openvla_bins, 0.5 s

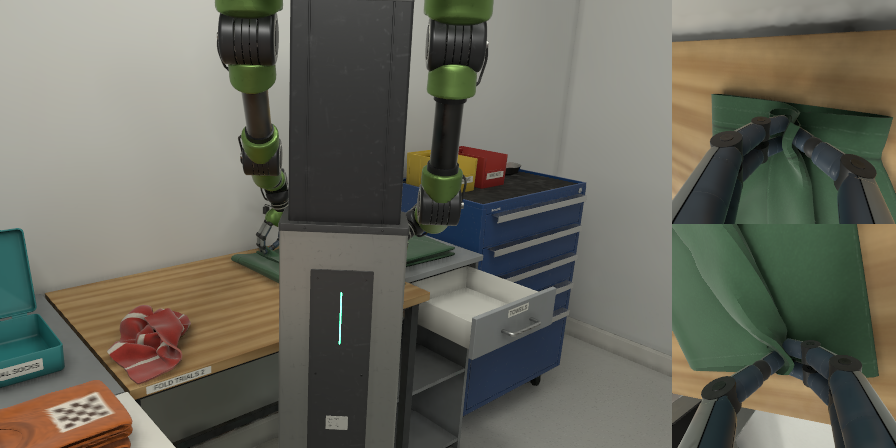R 132 161 1814, -36 92 14, 76 21 61, 0, tips 0 -7 145, 12 7 147, -12 7 146. L -234 83 2042, -40 91 10, 71 23 67, 1, tips 0 14 144, 12 -4 146, -12 -4 146. Base. Camera 1497, 3 -96 -28

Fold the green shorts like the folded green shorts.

130 128 131 142 134 102 72 128 94 139 128 159 136 128 158 135 131 127 130 143 135 99 72 128 157 138 128 96 135 128 96 136 128 128 128
